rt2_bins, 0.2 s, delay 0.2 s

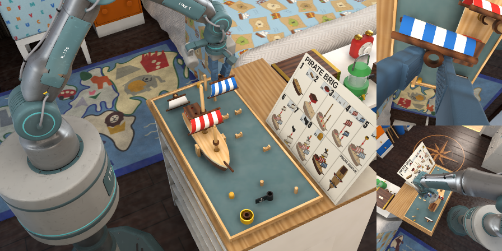R 568 208 244, -3 12 -99, -96 -28 0, 20. Base. Camera 425 -875 1152, 2 70 -72, 99 -13 -10

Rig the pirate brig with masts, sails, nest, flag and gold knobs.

0 117 91 137 127 129 129 255 128 128 128
